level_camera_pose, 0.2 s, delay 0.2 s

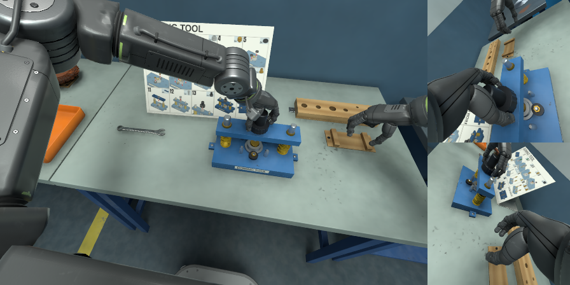R 386 415 326, 0 100 0, -74 0 67, 40, tips 12 13 105, 20 65 105, 5 66 105, -8 34 56, -18 33 50. L 123 408 367, -2 100 -1, -89 -2 -45, 56, tips 14 -5 105, 20 -74 106, 5 -74 105, -8 -34 52, -18 -34 46. Base. Head 9 53. Camera 548, 0 80 60, 100 0 0
R596604332500600500426500567040t500500500i500500500m500500500r500500500l500500500 L531602342498600499411498455056t500500500i500500500m500500500r500500500l500500500 B500500500 E500500

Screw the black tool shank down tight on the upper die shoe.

R596604332500600500426500567041l499500499 L531602342500600500484500401056i499500500r500500503l500500503
